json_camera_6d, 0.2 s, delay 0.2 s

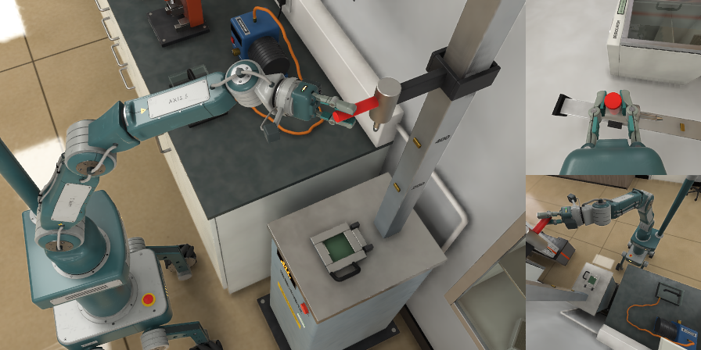R 145 -102 897, 86 33 -38, 8 66 75, 19. Base. Camera 1439, 0 -50 -86
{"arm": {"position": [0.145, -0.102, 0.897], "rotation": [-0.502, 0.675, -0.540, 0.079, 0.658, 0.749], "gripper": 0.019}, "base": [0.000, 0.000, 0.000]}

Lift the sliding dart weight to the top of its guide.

{"arm": {"position": [0.145, -0.110, 0.881], "rotation": [-0.504, 0.675, -0.538, 0.089, 0.660, 0.746], "gripper": 0.000}, "base": [0.000, 0.000, 0.000]}
